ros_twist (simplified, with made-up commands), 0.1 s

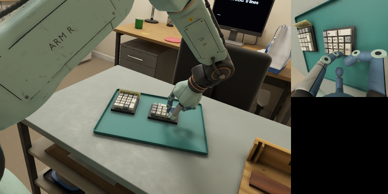R -145 -568 52, 44 -15 -88, -83 29 -47, 10, tips 0 1 147, 16 10 108, -17 9 109. Base. Camera -318 62 468, 35 -79 -50, -88 -46 12

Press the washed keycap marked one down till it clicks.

twist: {linear: {x: 0.000, y: -0.004, z: -0.065}, angular: {x: 0.00, y: 0.00, z: 0.00}}
gripper: {position: 0.010}
thumb: {thumb_x: 0.000, thumb_y: 0.000, thumb_z: 0.000}
index: {index_x: 0.000, index_y: 0.000, index_z: 0.000}
middle: {middle_x: 0.000, middle_y: 0.000, middle_z: 0.000}
cmd_vel: {linear: {x: 0.000, y: 0.000}, angular: {z: 0.00}}
